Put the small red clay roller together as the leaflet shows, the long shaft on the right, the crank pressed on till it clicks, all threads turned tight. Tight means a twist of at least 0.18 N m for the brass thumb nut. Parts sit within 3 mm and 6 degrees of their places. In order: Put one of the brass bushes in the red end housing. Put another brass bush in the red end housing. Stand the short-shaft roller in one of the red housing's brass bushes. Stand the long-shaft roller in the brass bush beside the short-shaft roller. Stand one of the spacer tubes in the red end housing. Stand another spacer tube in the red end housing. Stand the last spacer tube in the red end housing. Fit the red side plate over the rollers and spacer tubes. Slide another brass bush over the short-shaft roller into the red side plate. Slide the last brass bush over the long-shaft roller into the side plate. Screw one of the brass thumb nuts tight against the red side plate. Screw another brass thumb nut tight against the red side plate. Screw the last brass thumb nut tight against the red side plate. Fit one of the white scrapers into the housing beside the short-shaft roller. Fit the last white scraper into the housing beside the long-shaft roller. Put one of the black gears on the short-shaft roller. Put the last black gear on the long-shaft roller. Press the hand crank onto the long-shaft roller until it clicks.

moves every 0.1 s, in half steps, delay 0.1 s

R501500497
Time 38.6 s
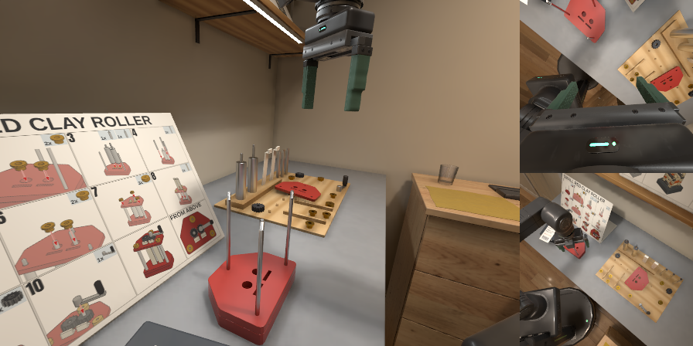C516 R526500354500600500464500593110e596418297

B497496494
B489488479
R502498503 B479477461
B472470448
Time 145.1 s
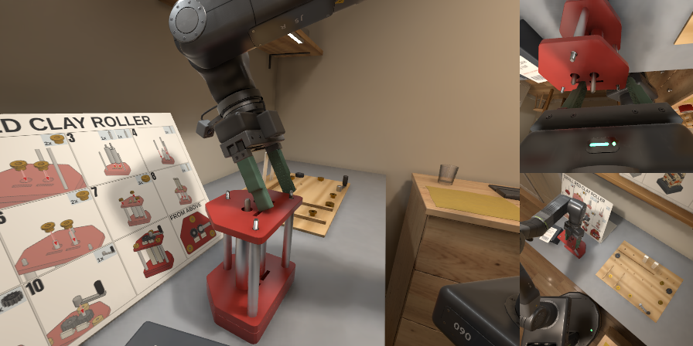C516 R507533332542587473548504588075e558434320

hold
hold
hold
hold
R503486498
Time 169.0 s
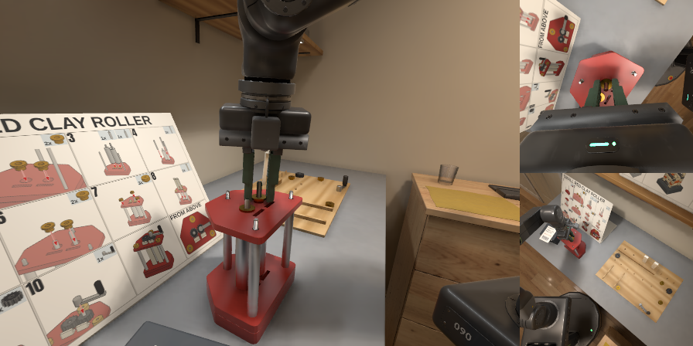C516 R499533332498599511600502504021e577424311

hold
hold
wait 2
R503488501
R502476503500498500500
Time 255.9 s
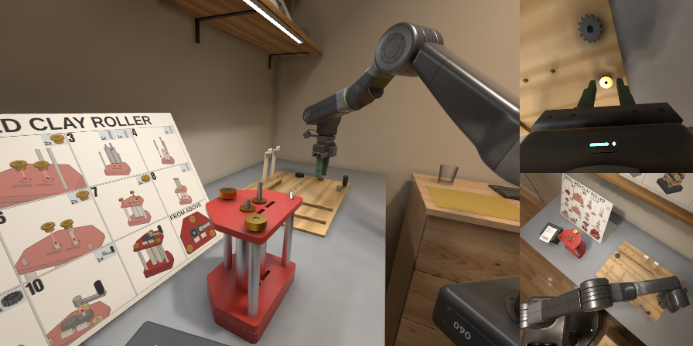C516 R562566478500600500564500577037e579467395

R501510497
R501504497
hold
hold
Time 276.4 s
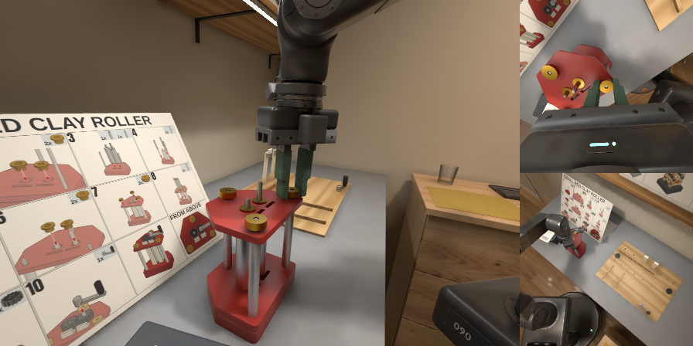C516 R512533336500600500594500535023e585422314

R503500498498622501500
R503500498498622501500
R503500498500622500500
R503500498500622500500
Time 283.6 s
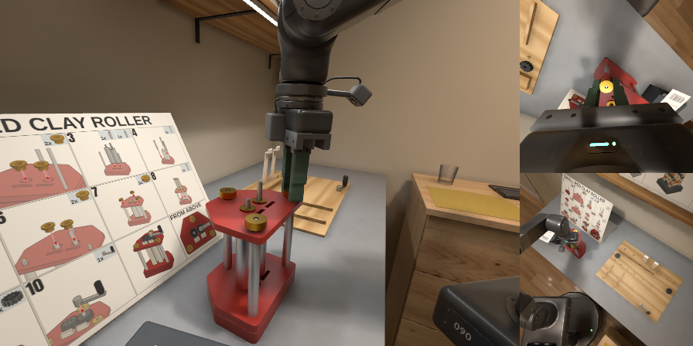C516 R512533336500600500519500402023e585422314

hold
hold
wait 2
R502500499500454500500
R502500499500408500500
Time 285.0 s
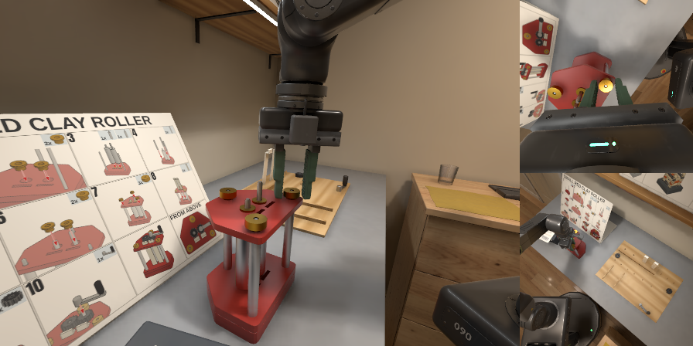C516 R512533336500600500599500515032e585422314

R501498502500388500500
R502500499500388500500
R502500499500386500500
R502500499500386500500
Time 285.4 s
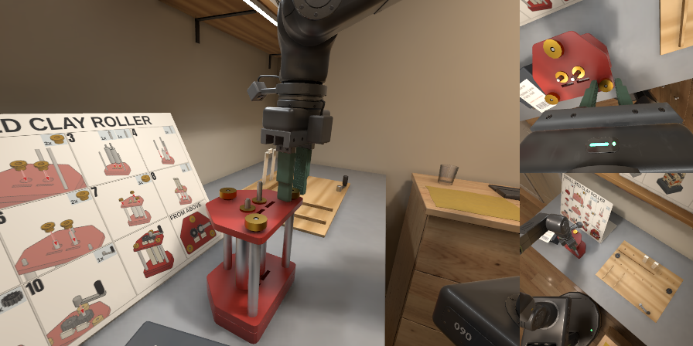C516 R512533336500600500556500583032e585422314

R500498500500388500500
R502498499500388500500
R502500499500388500500
R502500499500388500500
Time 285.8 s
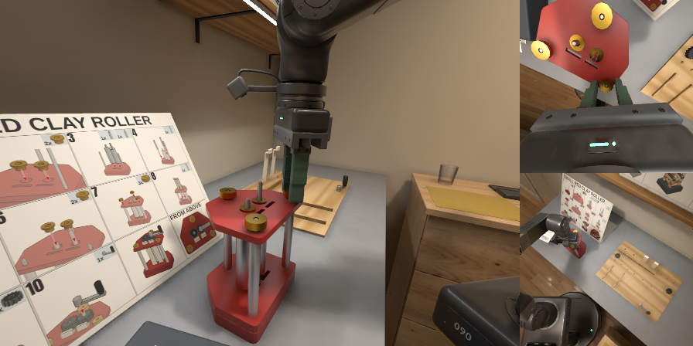C516 R512533336500600500475500597032e585422314

R500498500501388502500
R502498499501388502500
R502500499500388500500
R502500499500394500468
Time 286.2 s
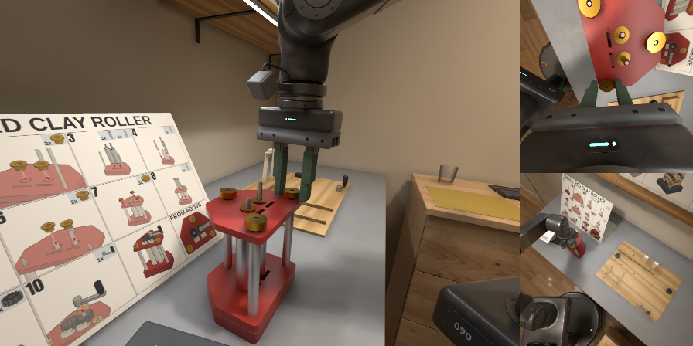C516 R512533336500600500412500547032e585422314

R501498502500422500500
R503498501500452500500
R502500499500478500500
hold
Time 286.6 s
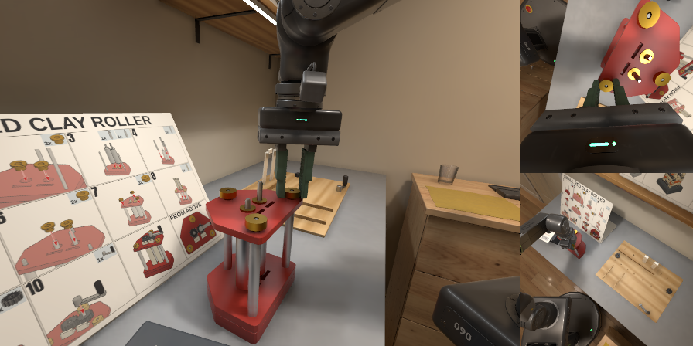C516 R512533336500600500401500489023e585422314

hold
hold
hold
R503500498500550500500
R503500498500598500500
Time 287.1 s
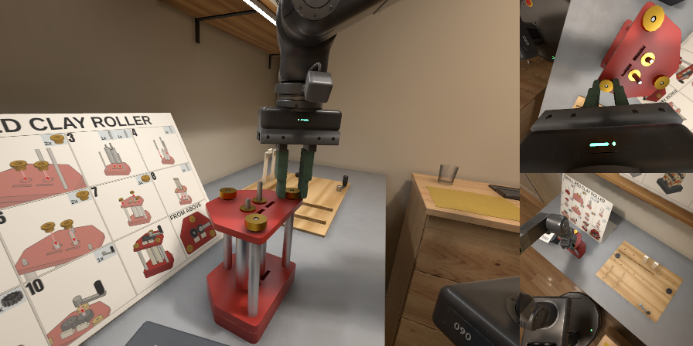C516 R512533336500600500401500490023e585422314

R503500498500618500500
R503500498500620500500
R503500498500618500500
R503500498500618500500
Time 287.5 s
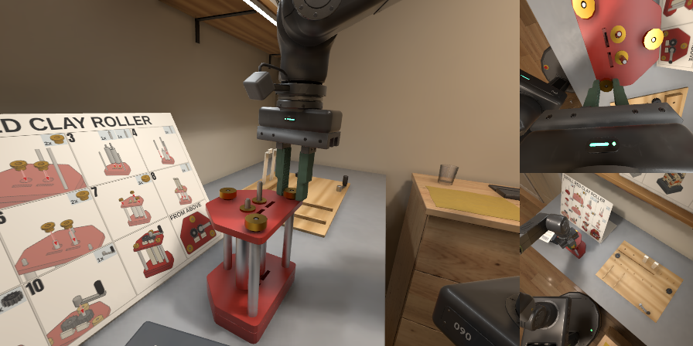C516 R512533336500600500427500568023e585422314

R503500498500620500500
R503500498500620500500
R503500498500618500500
R502500499500618500500
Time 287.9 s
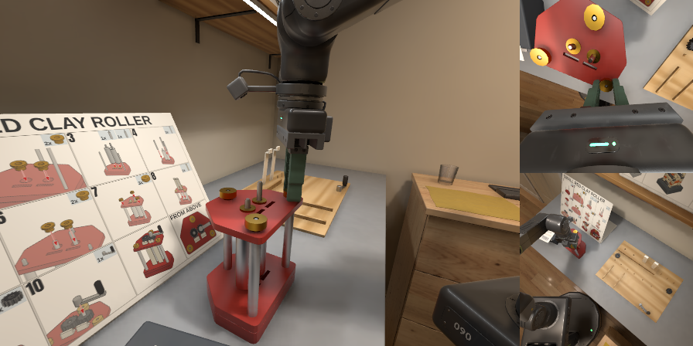C516 R512533336500600500506500600023e585422314

R502500499500618500500
R502500499500616500500
R502500499498604501500
R503500501498590501500
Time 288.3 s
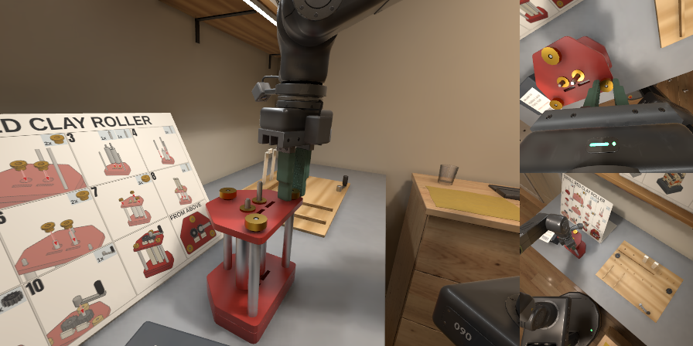C516 R512533336500600500579500561023e585422314

R503500501500574500500
R503500501500562500500
R503500501500550500500
R504500500500540500500
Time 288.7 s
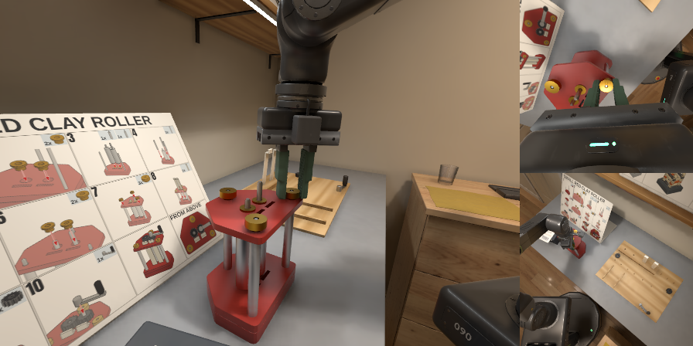C516 R512533336500600500599500513023e585422314

R504500500500522500500
R504500500500508500500
hold
hold
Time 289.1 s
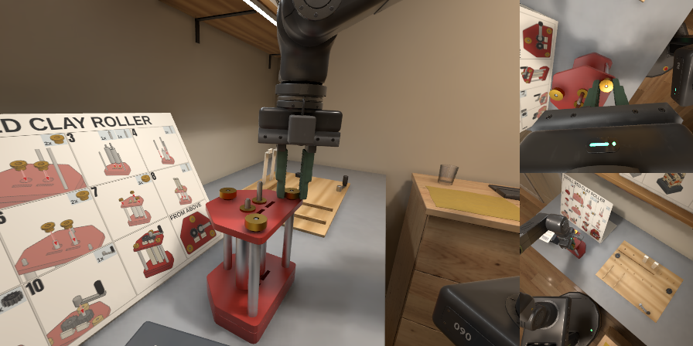C516 R512533336500600500600500499023e585422314

R503500501500526500500
R503500501500552500500
R503500501500556500500
R504500500500546500500
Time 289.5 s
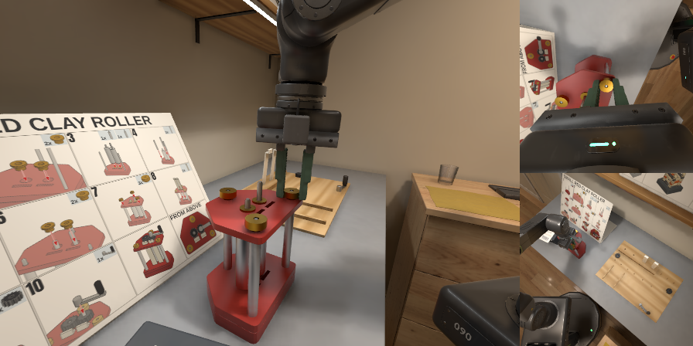C516 R512533336500600500597500476023e585422314

R504500500500528500500
hold
hold
R504500500500502500510
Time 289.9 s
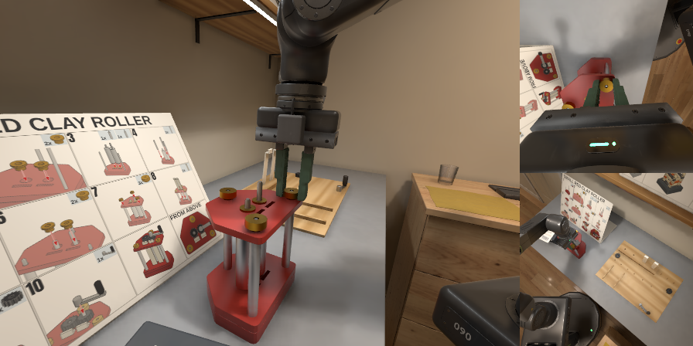C516 R512533336500600500592500461023e585422314

R504500500500502500509
hold
hold
hold
hold
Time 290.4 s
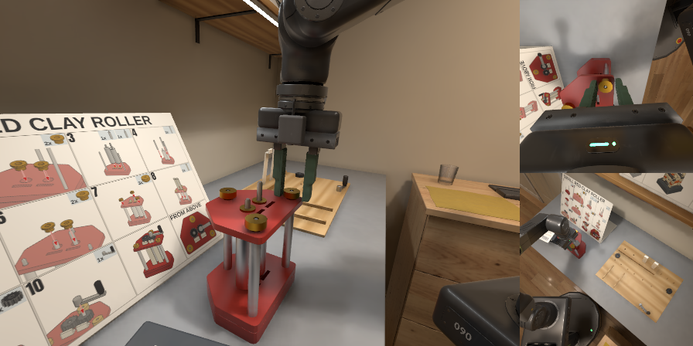C516 R512533336500600500592500460032e585422314

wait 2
R500486500
R501472502
R502464515
R500462537501502502500
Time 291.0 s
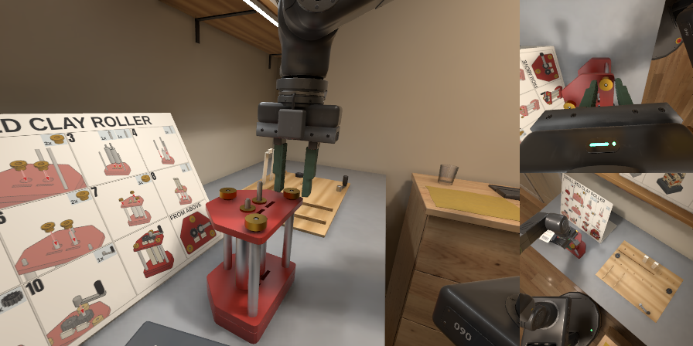C516 R512530336500600500592500460032e587421314

R499468570
R497476599501502502486
R496488620
R497492631501502502500
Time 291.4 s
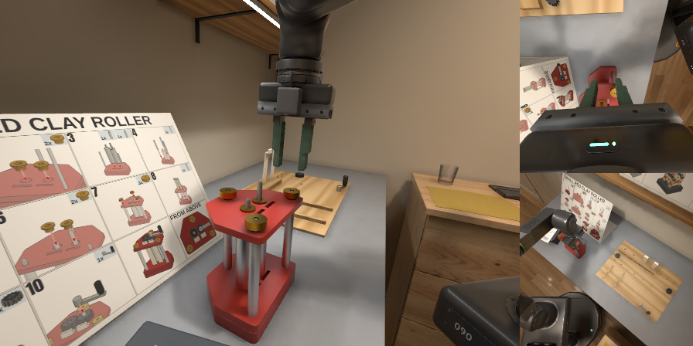C516 R512524350499600500591501459032e587421317

R497494635
R497494635503502501500
R496496634504502502500
R496496634504502502500
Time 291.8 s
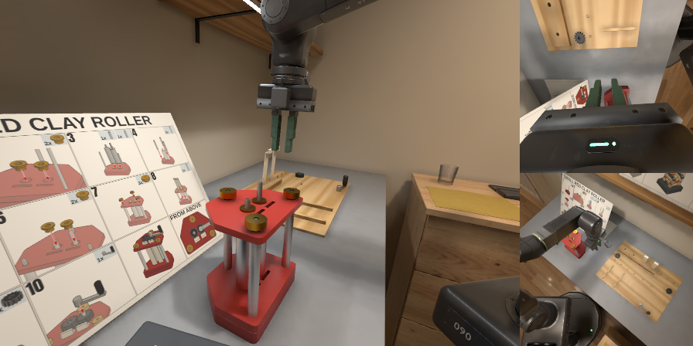C516 R510522379498600500591502458018e579425328

R497496635503502501500
R497496635503502501500
R497496635504502502500
R496498634502502503500
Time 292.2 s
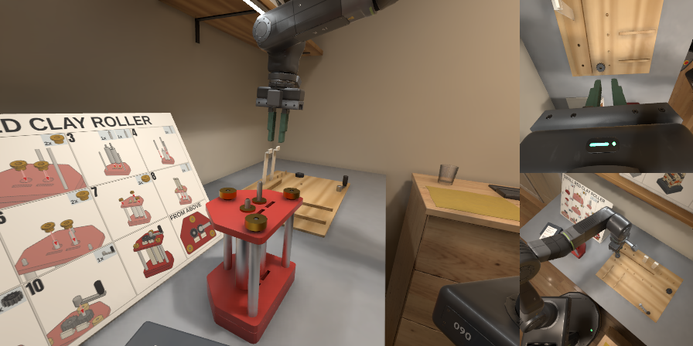C516 R509522408497600501590503457018e571432343

R497502627501502502500
R498510617503502501500
R499522586504502502500
R500532556
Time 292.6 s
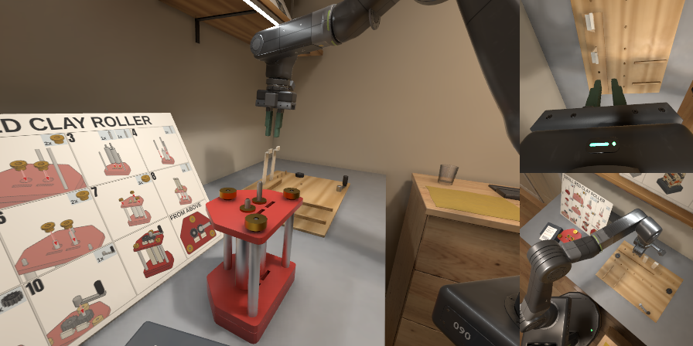C516 R508523436495600502589505455018e563444361

R501530525
R501522506
R501510497
R501502497
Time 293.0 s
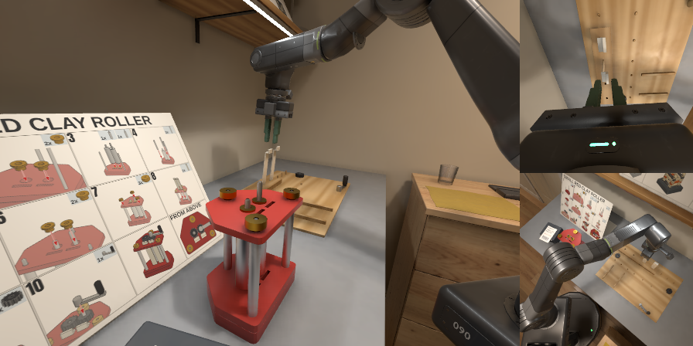C516 R508529444495600502589506455018e561449367

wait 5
R502498496
hold
hold
hold
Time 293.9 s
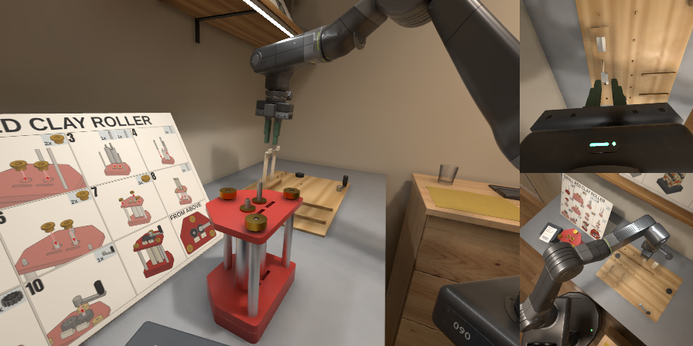C516 R508529443495600503589506455018e561449366

R502504499500502500500
R502512499
R502522499
R502526499
R502522499
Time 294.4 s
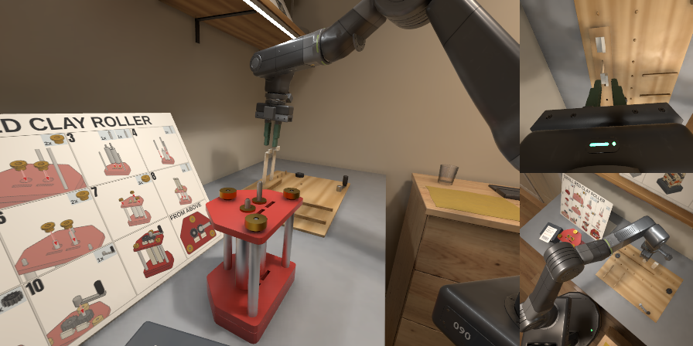C516 R508532444495600503589506454018e561449367

R501514497500500500482
R501506497
R502502499
R502500499
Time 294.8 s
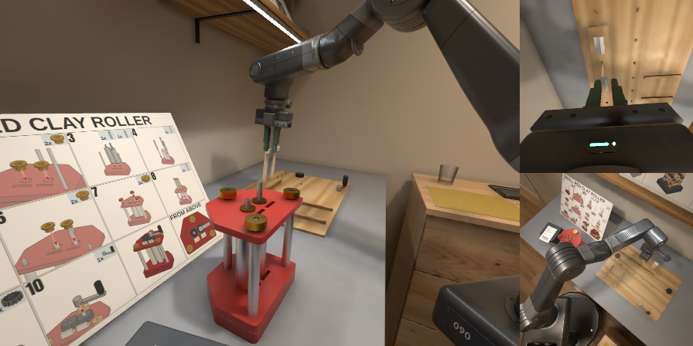C516 R508536444495600503589506454015e560450368

hold
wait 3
R502488499
R503472498
R505454493
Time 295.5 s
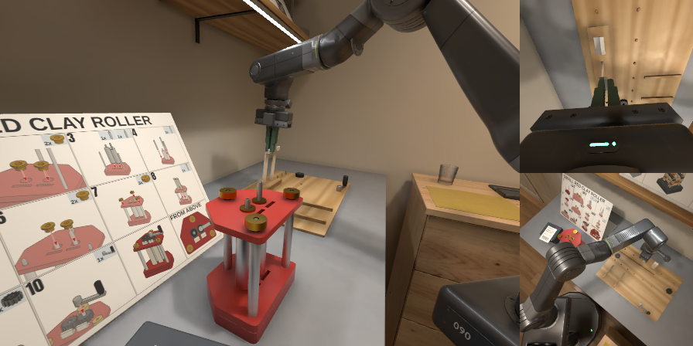C516 R508536444495600502589506454005e560450368

R505442481
R505444453
R504452424
R503460397499500498500
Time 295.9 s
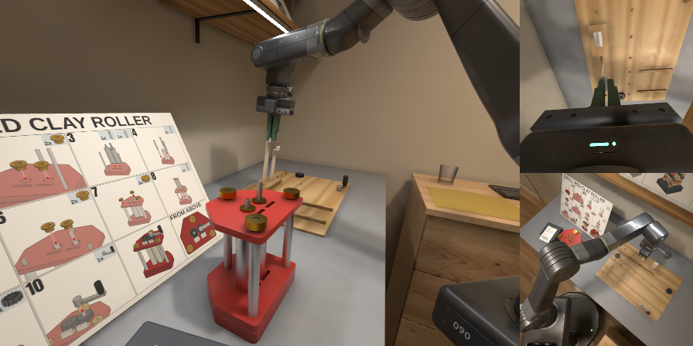C516 R509525439495600503589506454005e563445363

R503464381
R501466374
R499462374499502498500
R495458376
